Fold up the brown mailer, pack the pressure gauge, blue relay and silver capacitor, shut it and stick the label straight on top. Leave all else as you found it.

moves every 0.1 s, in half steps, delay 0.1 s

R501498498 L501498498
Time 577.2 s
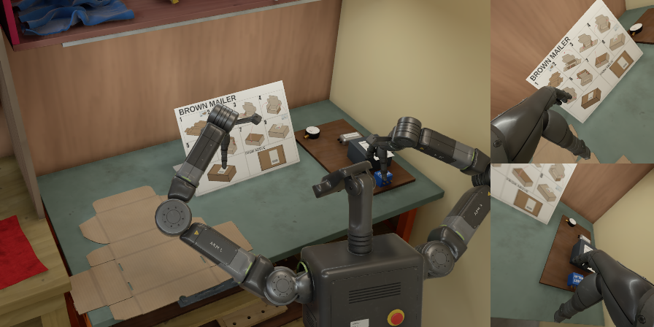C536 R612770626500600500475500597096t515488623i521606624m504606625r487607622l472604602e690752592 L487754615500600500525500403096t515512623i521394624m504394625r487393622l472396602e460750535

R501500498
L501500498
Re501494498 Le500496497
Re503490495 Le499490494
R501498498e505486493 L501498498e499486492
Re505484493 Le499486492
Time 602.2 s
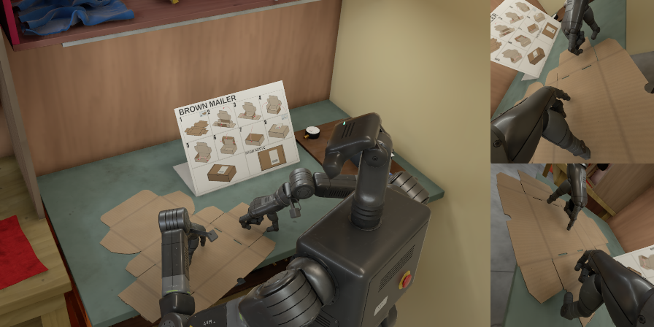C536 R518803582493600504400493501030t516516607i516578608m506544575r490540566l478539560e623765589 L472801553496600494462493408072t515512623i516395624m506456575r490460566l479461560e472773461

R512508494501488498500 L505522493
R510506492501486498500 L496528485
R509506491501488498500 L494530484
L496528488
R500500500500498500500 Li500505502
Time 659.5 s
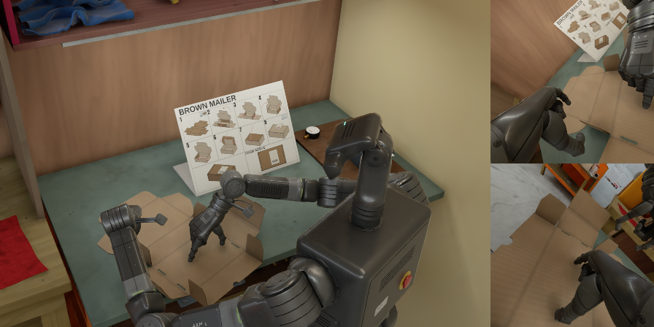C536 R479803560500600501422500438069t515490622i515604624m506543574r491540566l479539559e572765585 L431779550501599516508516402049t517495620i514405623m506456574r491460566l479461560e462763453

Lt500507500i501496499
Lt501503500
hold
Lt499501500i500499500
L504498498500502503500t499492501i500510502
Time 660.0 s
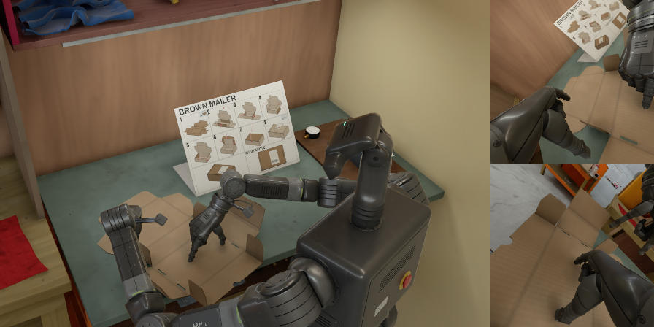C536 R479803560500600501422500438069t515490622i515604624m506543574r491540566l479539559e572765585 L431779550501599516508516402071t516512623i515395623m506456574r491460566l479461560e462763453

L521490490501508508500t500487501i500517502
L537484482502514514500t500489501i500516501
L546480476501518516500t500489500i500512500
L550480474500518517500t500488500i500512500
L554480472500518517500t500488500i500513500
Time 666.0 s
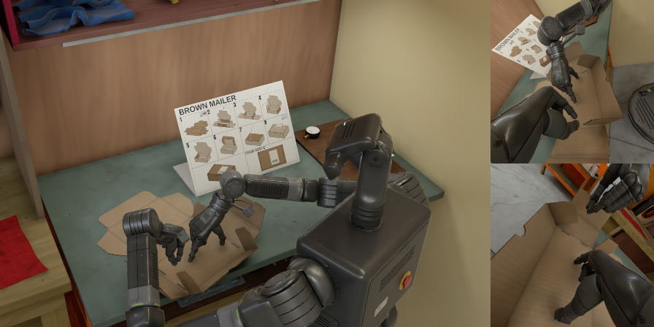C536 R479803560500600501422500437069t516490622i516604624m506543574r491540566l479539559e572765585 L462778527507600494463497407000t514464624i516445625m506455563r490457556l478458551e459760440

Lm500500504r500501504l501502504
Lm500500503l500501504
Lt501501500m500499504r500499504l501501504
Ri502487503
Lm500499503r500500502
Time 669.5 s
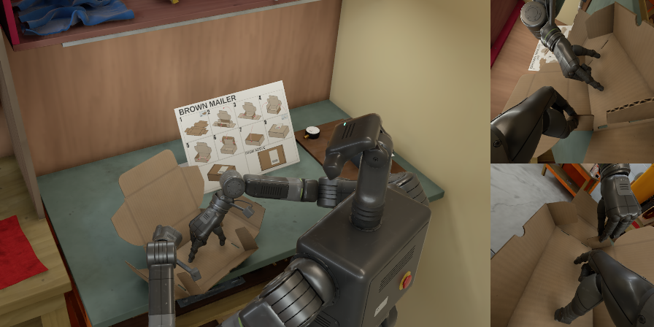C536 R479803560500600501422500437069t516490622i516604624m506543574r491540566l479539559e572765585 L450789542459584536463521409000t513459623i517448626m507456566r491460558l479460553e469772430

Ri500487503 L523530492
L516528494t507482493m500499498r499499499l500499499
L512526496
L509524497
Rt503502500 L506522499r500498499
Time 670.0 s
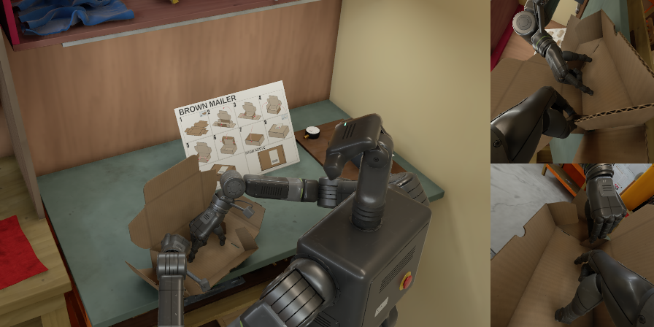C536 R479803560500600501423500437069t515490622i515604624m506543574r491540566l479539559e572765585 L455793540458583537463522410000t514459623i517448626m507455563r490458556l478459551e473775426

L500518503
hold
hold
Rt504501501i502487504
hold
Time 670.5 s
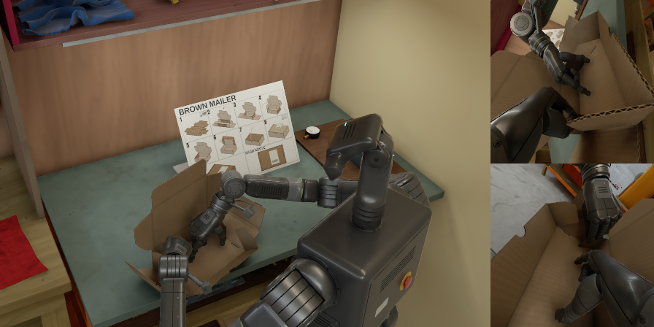C536 R479803560500600501423500437069t515490622i515605624m506543574r491540566l479539559e572765585 L456795539458583537463522410000t514459623i517448626m507455563r490457556l478458551e473776426

Ri502487503
R507524505t501511504i501486504 L499514502495502497500
R508506506506504495500t500516503i501486502 L498514503492500494500t507482493
R510484507508504499500t499518502i500484501 L498514503488500489500
R508460506508506503500t499514500i500485501 L498512506488500486500
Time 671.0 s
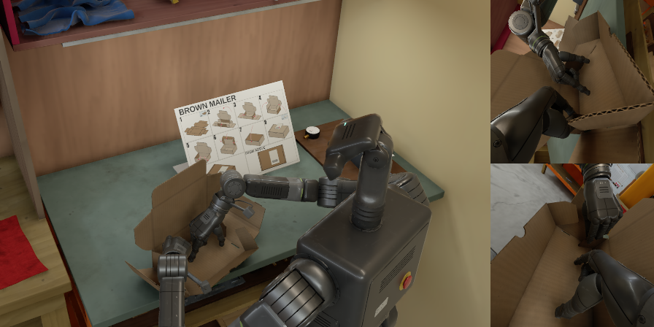C536 R480803560500600502422502438059t515498625i515600625m506543574r491540566l479539559e572765585 L456795539459584536463521410000t514459623i517448626m507455563r490457556l478458551e473775426

R505442503507506507500t500508499i500489500 L498512503488500486500
R503430502506504509500t500509500i500490500 L498512503488500486500
R504426501506504509500t500512500i500488500 L499512502488500486500
R506422502504504508500t500511500i500489500e502468521 L498512503488500486500
R512422504504504508500t500509500i500488500 L499514502488498486500
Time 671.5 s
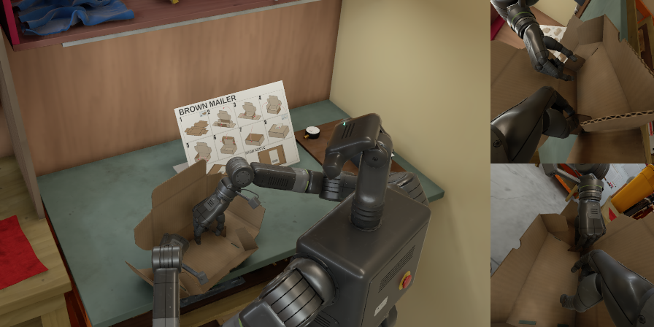C536 R481788560494599508419500441029t515517625i515578626m506543574r491540566l479539559e574761589 L456795540468590529465517408000t515459623i517448626m507455563r490457556l478458551e470773430

R533434508503504509500t500508500i500494500 L499512502488498486500
R555450512503504509500t500502500i500494500 L499512502488500486500
R573476517504504508500t500503500 L499512502486500488500
R579494516504504508500t501506498i501490498m500500499 L499512502486500488500
R579508516503502507500t500502500i500498500m500501500 L499514502490500490500t507482493
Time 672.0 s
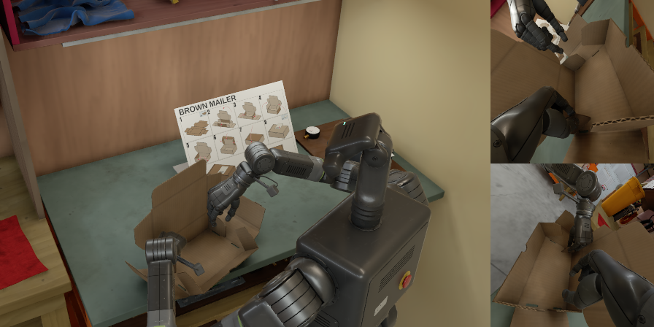C536 R492776563487598512418496444016t515525625i515568626m506543574r491540566l479539559e583756595 L456795540476595521467513406000t515459623i517448626m507455563r490457556l478458551e468771434

R571512513t500504499i500495499
R555526512502500501500t500509498i501491498m500500497r499500498l500501498
R539540507t500502500i500497500m500500501r499500501l500501500
R521552505500500500500t500501501i500499501m500500501r500500501l500500501
R506552502t499499502i499500502m500500502
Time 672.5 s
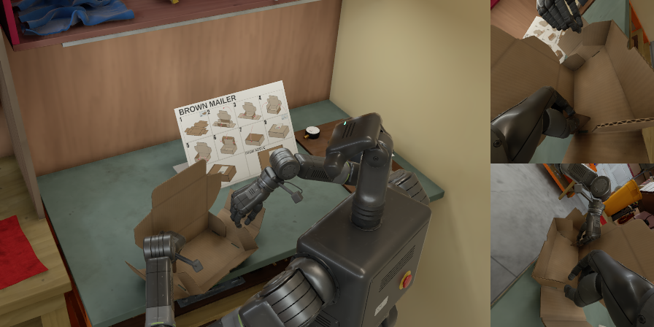C536 R506782566484598514417494444005t515532623i516560624m506544573r490540565l478539559e602758596 L455795540478596519467511406000t516460623i517448626m507455563r490457556l478458551e467771435

R500536500t500502501i500497501
Rt500505500i500495500
Rt500506500i501493500
Rt500506500i501493500
Rt500505500
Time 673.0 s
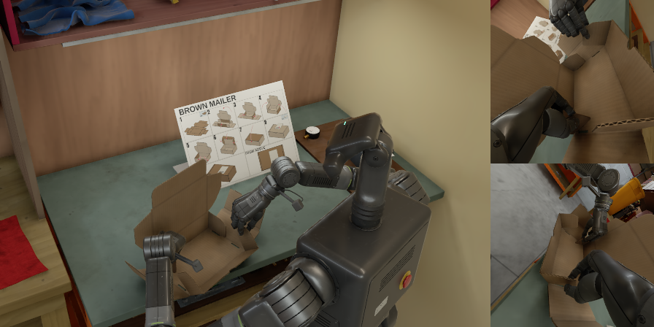C536 R507788566484598513417494444000t515536625i516555626m506544574r490540566l478539560e605760595 L455795540478596519467511406000t516460623i517448626m507455563r490457556l478458551e467771435

Rt500505500
Rt501508497i502491497m500500499r500500499l501500499
Rt502516494i503482493m500500497r500500497l501500497
Rt502522490i504475488
Rm500500497r500500497l501500497
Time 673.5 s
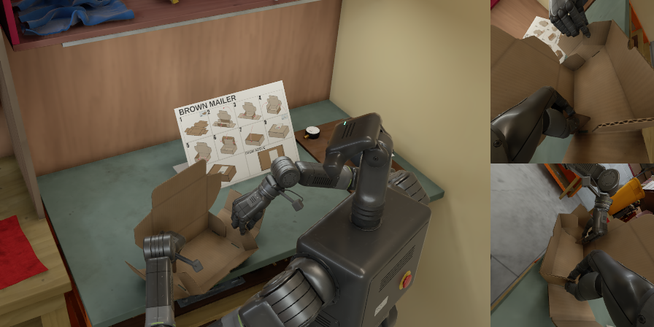C536 R507788566484598513417494444000t516539624i518552626m506544572r490540564l479539558e605760595 L455795540478596519467511406000t516460623i517448626m507455563r490457556l478458551e467771435

Rt502522490m500500497r500500497l501500497
Rm500500497
Rt503523490i503477489m500500497r500500497l500500498
R499500502498500499500m500500497r500500497l500500498
R491502503495500494500
R480506508490500486500m500500497r499501498l500501498
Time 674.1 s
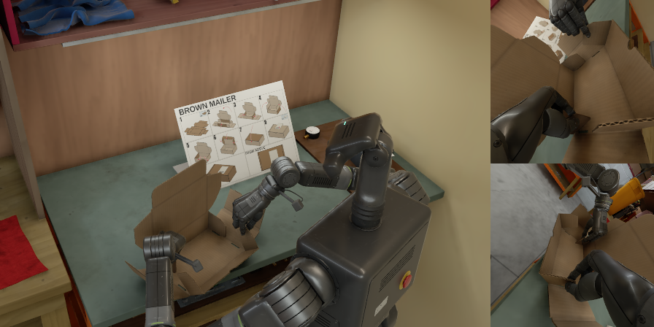C536 R507788566484598513417494444000t515539624i518551625m506544567r491540560l479539554e605760595 L455795540478596519467511406000t516460623i517448626m507455563r490457556l478458551e467771435

R472510515485500480500
R470516523480500476500
R472520527473500483500m500501498r500501498l500501499
R474524526470500491500
R478528524474500489500
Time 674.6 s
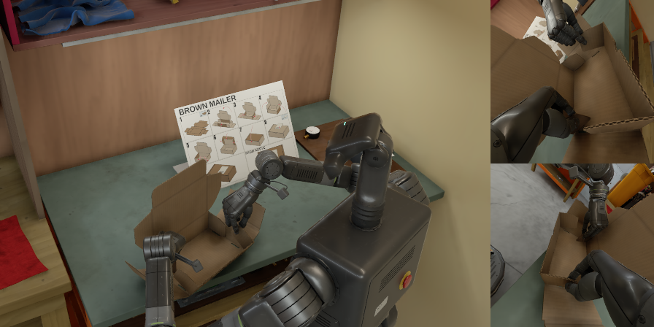C536 R501790569498600498417497445000t515539624i518551625m506544564r490541557l479540552e595760595 L455795540478596519467511406000t516460623i517448626m507455563r490457556l478458551e467771435

R480528518480500486500t504522490r500502499l500501499
R482530515488500486500
R488528511491500489500
R493524507490500490500
R498518506487502494500
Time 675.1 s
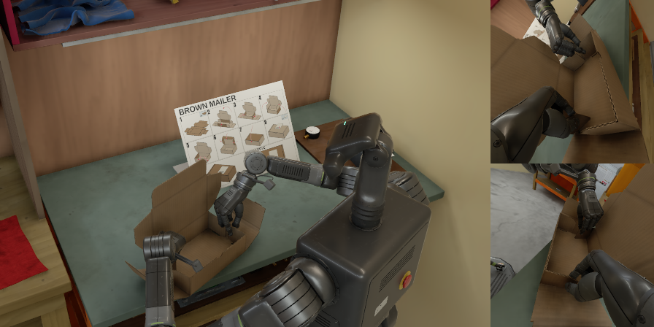C536 R497796573507598481416496446000t515539624i518551626m506545563r490543556l478542550e587761593 L455795540478596519467511406000t516460623i517448626m507455563r490457556l478458551e467771435

R501516506491502496500
hold
hold
Rt505522491 Lt506486495i503518492
Lt502495499i501506498
Lt500501500i500499500
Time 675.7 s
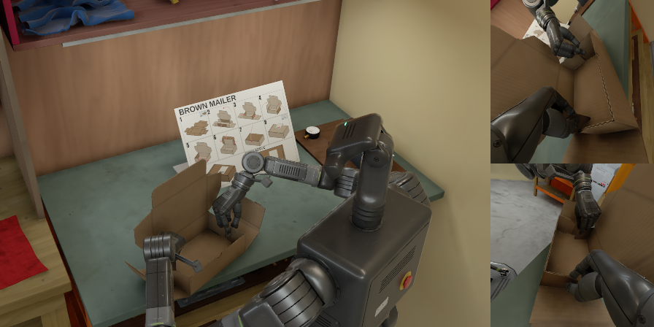C536 R496796573509597476416494446000t515539624i518551626m506545563r490543555l478542550e586762592 L455795540478596519467511406000t516460624i517448626m507455563r490457556l478458551e467771435

Lt500501500i500499500
Lt501502500i500498500
Lt501502500i500498500
Lt501506500i500493500m500500502r500501501l500501501
Lt500512500i499487499m500499504r500501502l500500503
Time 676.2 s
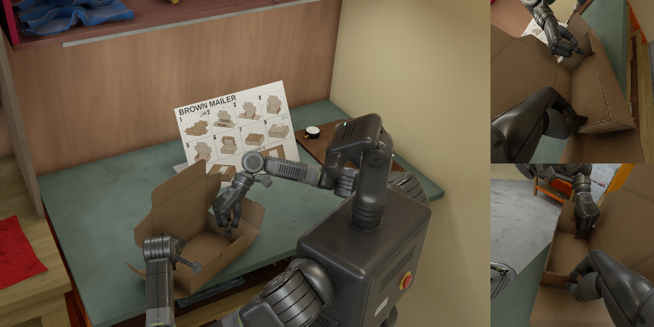C536 R496796573509597476416494446000t515539624i518550625m506545563r490543555l478542550e586762592 L456796539479596518467511406000t515463624i517445626m507455563r490457556l478458551e467771436

Lt500514500i499486499m500501506r500502506l500501503
Lt500511501i499490500m500503506r500501504l501502506
Lt500509500m500502505r500501506
Rt506522491 Lt500507500m499500505r500501505l500500503
Lt500505500r500501504l500500502
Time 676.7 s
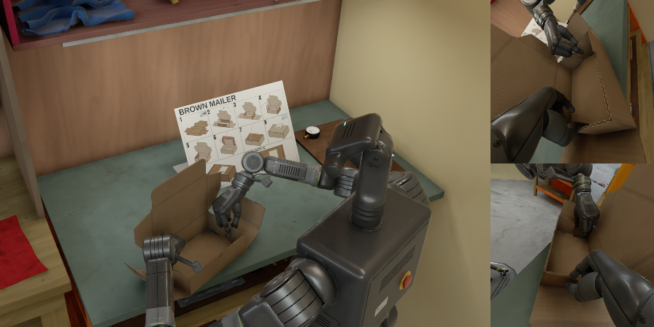C536 R496796573509597476416494446000t515539624i518550625m506545563r490543555l478542550e586762592 L456796540479596518467510406018t515477624i516430625m507457570r490459562l479461557e467771436

Lm500500502r500500502
L499494502t500499500m500500501r500500501
L499466502500502497500t500497500l501500501
L497436498499504494500t500496500
L491416484497506493500
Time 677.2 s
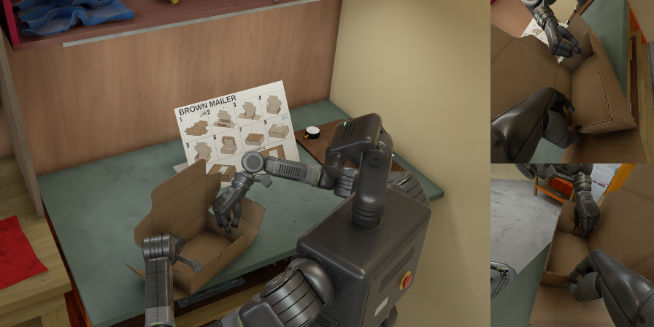C536 R496796573509597476416494446000t515539624i518550625m506545563r490543555l478542550e586762592 L456795539480596518467511406023t515481624i516430626m506457574r490460566l478461559e467770436

L488414468496506492500
L482420441497506493500t500498500
L476432420497506493500
L461450402497506493500
L447470397496506492500
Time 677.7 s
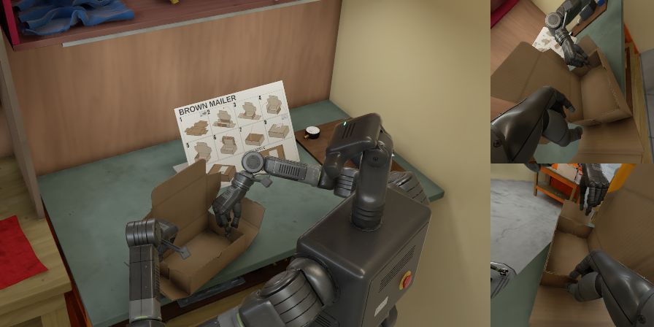C536 R496796573509597476416494446000t515539624i518550625m506545563r490543555l478542550e586762592 L452775528486597517463511408019t515477624i516430626m506457574r490460566l479461560e460761430

L436492399496506492500
Rt507523491i503478490 L432510409496506492500
L441532424496508492500
L451552441497508493500
L466570462497506493500
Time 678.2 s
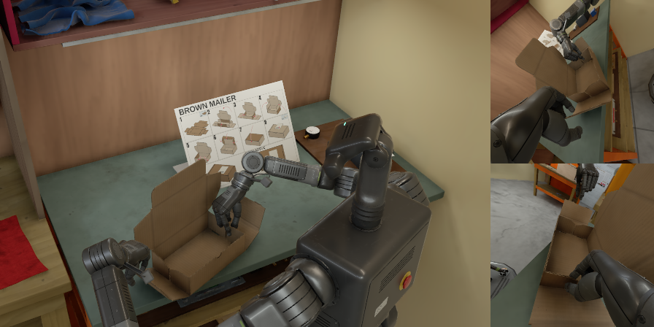C536 R496796573509597476416494446000t515538624i517550625m506545563r490543555l478542550e586762592 L438774504493599515458511410019t515477624i516430626m506457574r490460566l479461560e461754413

L477574477496504495500
L489550492
L496520499498502499500
hold
hold
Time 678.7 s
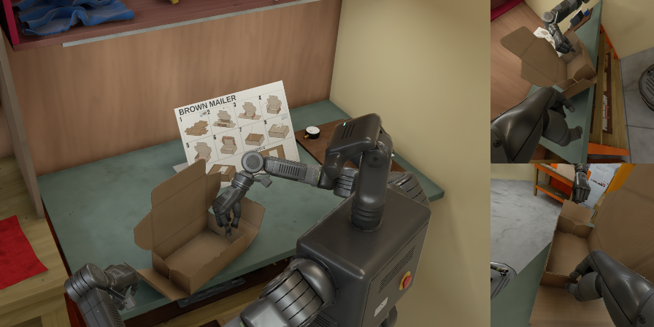C536 R496796573509597476416494446000t515538624i517550625m506545563r490543555l478542550e586762592 L433787498497599514455511411019t515477624i516430626m506457574r490460566l479461560e464757411

hold
hold
hold
L501498506
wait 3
L521500532496500502500
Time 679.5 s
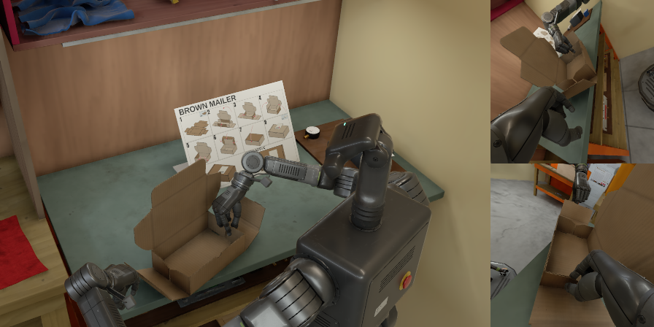C536 R496796573509597476416494446000t515538624i517550625m506545563r490543555l478542550e586761592 L433787499497599514455511411019t515477624i516430626m506457574r490460566l479461560e464757412

Rt508524490i504480491 L544500560492500504500
L558482574492502504500
L554464569
L548464560504502498500
L541480550512502494500i499501500
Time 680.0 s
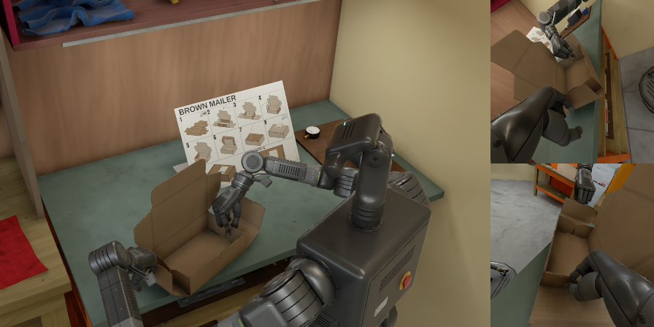C536 R496796573509597476416494446000t515538624i517550625m506545563r490543555l478542550e586761592 L443783512495599510454507411018t515477624i516430626m506457574r490460566l479461560e462759420

L538494546522504489500
L535502544528504485500
L528506537526502487500i500499500
L524508529522502489500
L519510525521502490500
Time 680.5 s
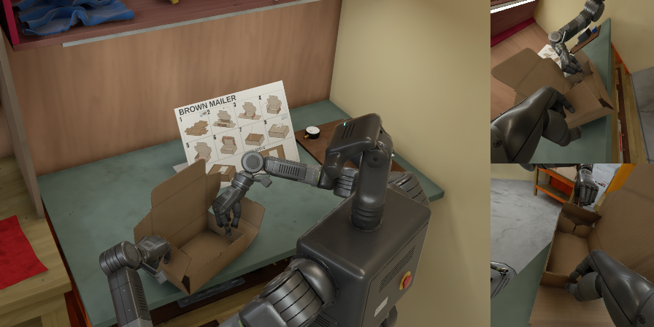C536 R496796573509597476416494446000t515538624i517550625m506545563r490543555l478542550e586762592 L452781523505596529454528416017t515477624i515432625m506457574r490460566l479461560e464765424

L519514525521502488500i500498500
L522524528525502486500i500498500
L525532530529502483500i499497500
L520534521522498479500i499497501
L513530509509492477500
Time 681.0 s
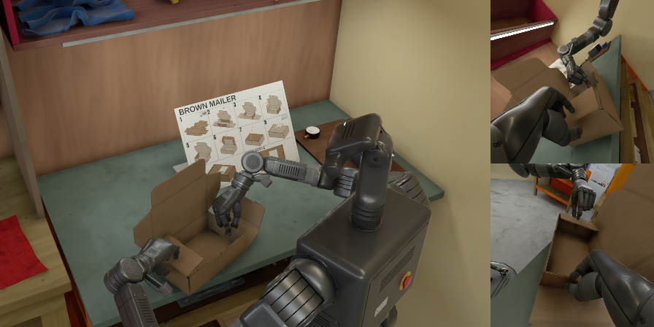C536 R496796573509597476416494446000t515538624i517550625m506545563r490543555l478542550e586761592 L458786529517586548458550425018t515477624i515430625m506457574r490460566l479461560e471773424

L512524501495480487500
L514520498481466499500
L514516498468452507500i500502500
L513510502458444507500t500503500i501501499
L510506502454438502500e490496508
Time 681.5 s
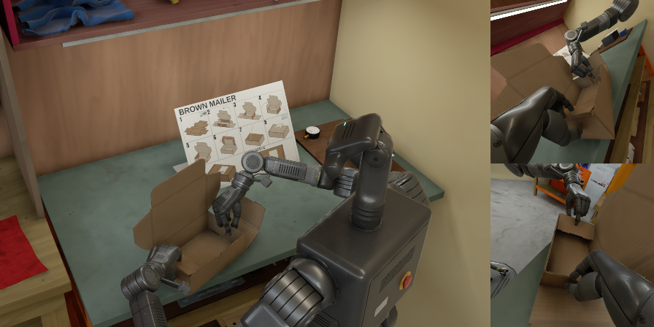C536 R496796573509597476416494446000t515538624i517550625m506545563r490543555l478542550e586762592 L461790529510590542482543412020t515477624i514426626m506457574r490460566l479461560e475775419

L506502502452430496500t500502500e496514541
L502502501455426488500t500504500i501498500
L498498503457428482500
L495498507463434479500t502503500i500498500
L491496509469444478500i499499500
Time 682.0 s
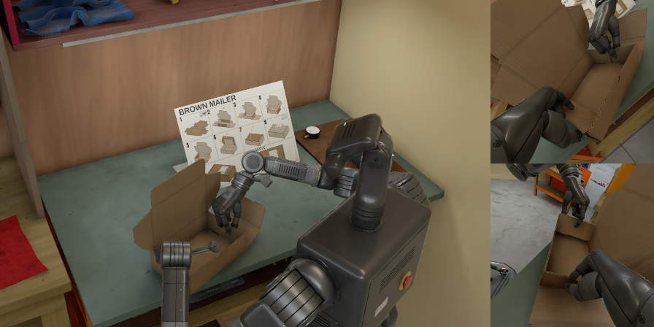C536 R496796573509597476416494446000t515538624i517550625m506545563r490543555l478542550e586762592 L462791528504600508537506407027t512482624i517424625m506457574r490460566l479461560e474777429

L493496507481462485500i498499500
L496498502490482493500t507500500i498499500
Lt510499501i496498501
Lt512499501
Rt509525489i504481491 Lt509497501i496499500
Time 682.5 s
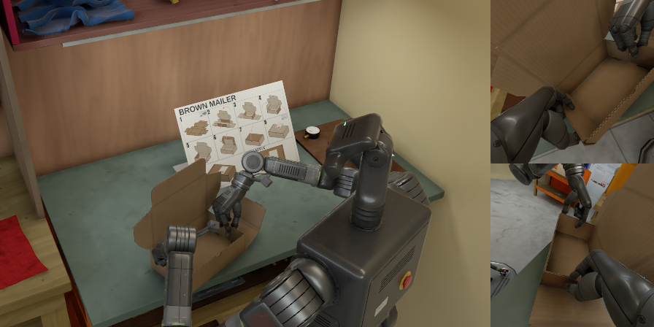C536 R496796573509597476416494446000t515538624i517550625m506545563r490543555l478542550e586762592 L462790529511599500556493417028t508484624i518425626m506457574r490460566l479461560e473778440

L496502499498496499500t508492500i498505499m500500499r500500499l500500499
L494504501501496496500i498506499m500500497r500500497l500500497
L493506503503498492500t508494499i498504499
L492512504500500493500t508495500i498503500m500500497r500500497
L494518505495500497500t508495500i498501500m500500497r500499498l500499498
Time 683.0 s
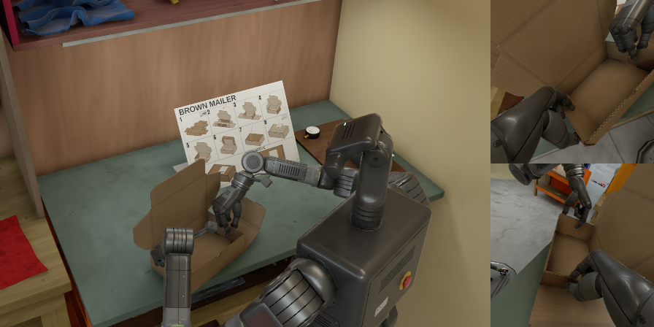C536 R496796573509597476416494446000t516539624i517551625m506545563r490543555l478542550e586762592 L462791529514599502555494417028t507485624i518426625m506457571r490460563l479461557e474778439

R503516502 L498524503486500500500m500500499l500500499
L502528501476498503500t508494500
L503530500471498504500t507494500i497498500m500500501r500500501l501500501
L504532498466498500500m500500502
L504532498463498494500i498499500r500500502l500500502
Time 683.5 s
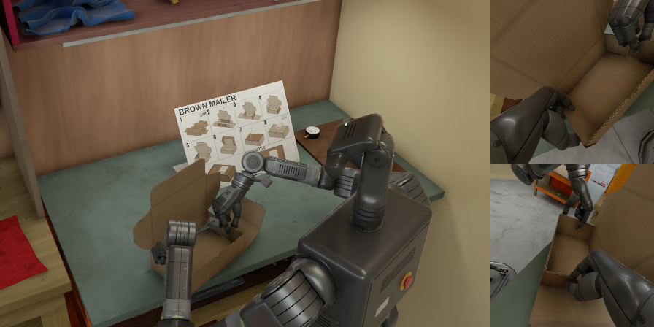C536 R496796573509597476416494446000t515539624i517551625m506545563r490543556l478542550e585762592 L461791530510599490555487418029t507487624i517427625m506457569r490459562l479460556e472776444

L501532498465498488500r500500501l500500501
L500532497471498482500
L501534496478498480500i499499500
L499532494482498480500
L499532494484496481500m500497504
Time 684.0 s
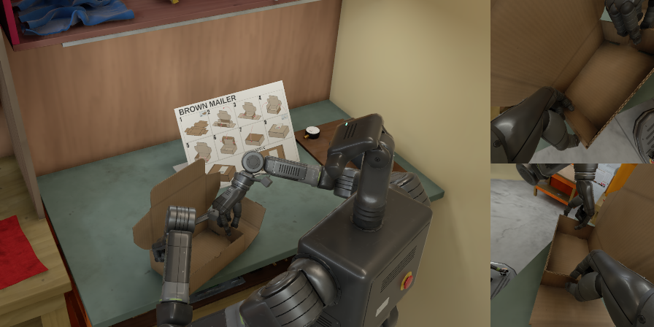C536 R496796573509597476416494446000t515540624i517551625m506545563r490543556l478542550e585762592 L461791530513596474554471421029t505487624i515426625m506459568r490459564l479460557e469773453

L499532494t510493501i500501500m500497504
L497528493495504489500t510492501m500497503
L494520488516524494500t511494501i500498500m500497506r500500502l500500502
L489514488527534499500t513494500m500497507
L490512490520522499500t512493500m501497507
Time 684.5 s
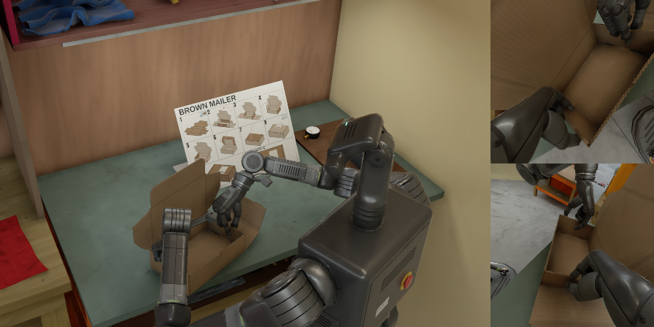C536 R496796573509597476416494446000t515539624i517551625m506545563r490543556l478542550e585762592 L461792529512597477544475414029t510485624i515426625m506458569r490459565l479460558e469773451

L493510495t509495500m501497506r500501501l500501501
Lt507495500m501498505
L494510498498498496500m500498505
Lt507495500
L495508497506488499500i499500500
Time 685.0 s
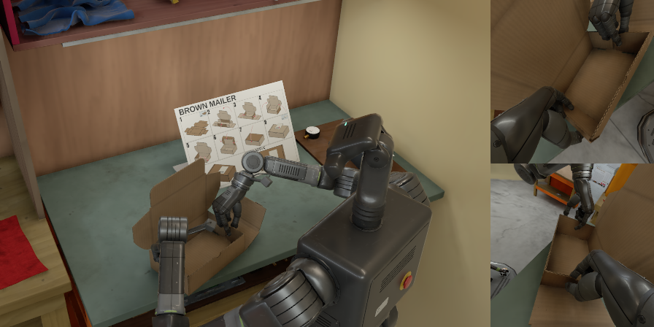C536 R496796573509597476416494446000t515540624i517551625m506545563r490543556l478542550e585762592 L461791529510598483538481410028t514483624i516424625m507457575r490460566l478461560e469774445

L497502493512474504500
L499498494512464504500t508495500
L500498497508462503500
L502496501504470501500m500499500
L503492502502480501500m500501498
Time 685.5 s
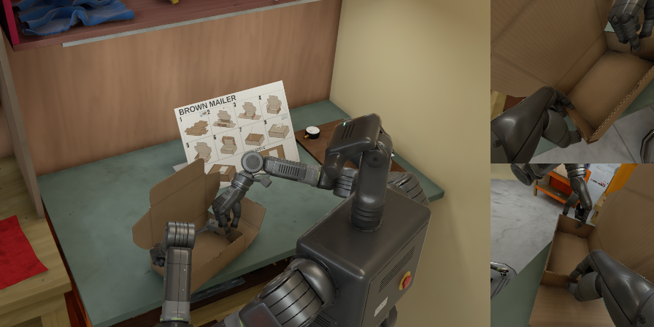C536 R496796573509597476416494446000t515539624i517551625m506545563r490543555l478542550e586762592 L460791528509599492557488419028t513482624i517423626m506455578r490460566l478461560e472777443

L500490503502488501500m500502497
L500492503503494502500t512497499i497502499m500502497
L499498502507500500500t514497500
L498502499509506497500
L498502499508506496500t515496500i496501499
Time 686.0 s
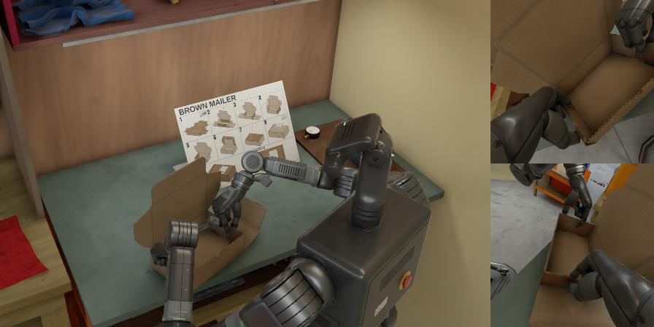C536 R496796573509596475416494446000t515539624i517551625m506545563r490543555l478542550e586762592 L461790528510599495560490420027t511483624i517424626m506456575r490460566l478461560e473777443

Lt515496500i496501499
hold
Lt515496499i496502499
L499500502
L500500503499496504500
L503500507491496513500t516496500
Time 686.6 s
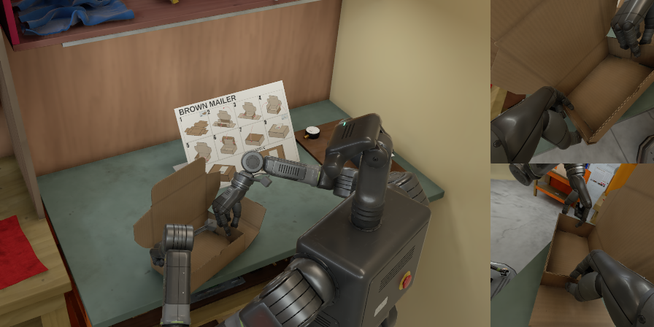C536 R496796573509596475416494446000t515539624i517551625m506545563r490543555l478542550e586762592 L461790528512599497556490418028t513483624i515424625m506456575r490460566l478461560e473777441

L504504508484496516500t516495500
L499512509488498511500t517495500
L498518506493500503500i496500500
L498520503494500498500t518492500
L502526501491496496500t518491499i496498500
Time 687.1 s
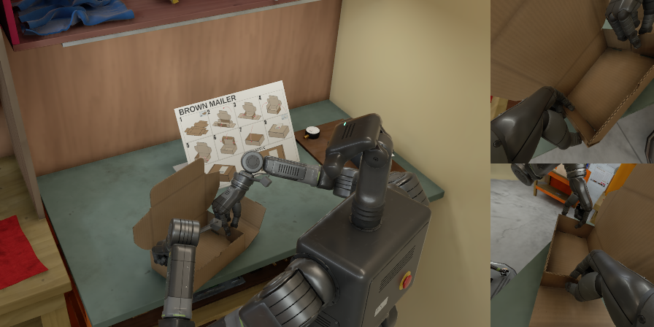C536 R496796573509597476416495446000t515540624i517551625m506545563r490543556l478542550e585762592 L461791529505599489555488417029t513486624i515426625m507457574r490460566l478461560e472776445

L504528501485494494500t518490499
L506530499480494491500t518489499i496497500
L504530501475494487500i496497500m499499501
L503528500474494484500t520488498
L502528501475494483500t520487498i496497499
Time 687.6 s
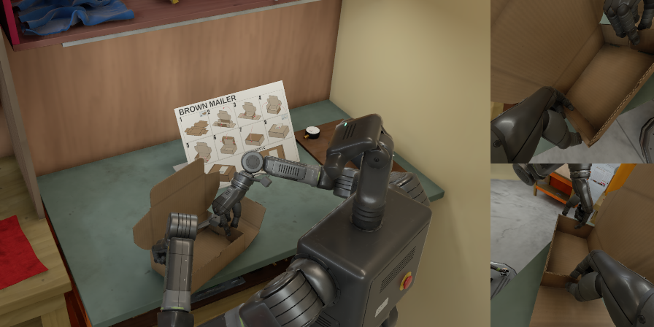C536 R496796573509597476416495446000t515540624i517551626m506545563r490543556l478542550e585762592 L461792529508598480554479419030t513486625i515425626m506458573r490460566l478461560e471775449

L502530501478494480500m499498502
L502530501478492480500t520486497i495497499
L502530501479492481500t520485497
L503532500480492483500t520484497m500497502
L501528498489502488500t520483496
